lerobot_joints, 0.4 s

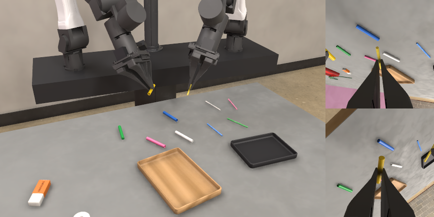R joints 28 -10 144 10 92 64, 326 -119 82, 53 24 -81, 44 74 51, 7. L joints 40 19 109 16 81 17, 372 -17 88, 34 -49 -80, 50 82 -29, 3. Camera 1084 -347 453, -82 29 -49, 33 95 1
{"right_j1.pos": 28.4, "right_j2.pos": -10.0, "right_j3.pos": 144.1, "right_j4.pos": 10.2, "right_j5.pos": 92.4, "right_j6.pos": 64.0, "right_grip.pos": 10, "left_j1.pos": 40.5, "left_j2.pos": 18.8, "left_j3.pos": 109.0, "left_j4.pos": 16.2, "left_j5.pos": 81.1, "left_j6.pos": 16.9, "left_grip.pos": 5}

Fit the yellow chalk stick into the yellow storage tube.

{"right_j1.pos": 42.9, "right_j2.pos": -12.5, "right_j3.pos": 144.3, "right_j4.pos": 6.9, "right_j5.pos": 100.0, "right_j6.pos": 76.8, "right_grip.pos": 6, "left_j1.pos": 41.5, "left_j2.pos": 26.2, "left_j3.pos": 94.1, "left_j4.pos": 19.6, "left_j5.pos": 77.0, "left_j6.pos": 25.9, "left_grip.pos": 4}
